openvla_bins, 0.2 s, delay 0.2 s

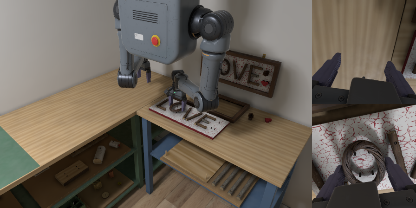R 133 14 1557, 2 85 52, 75 33 -57, 86. L -84 -178 1717, 2 85 52, 66 38 -65, 94. Base. Camera 869, -2 -85 -52

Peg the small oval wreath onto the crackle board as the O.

128 130 129 128 128 128 218 128 128 128 128 128 128 255 128 128 128
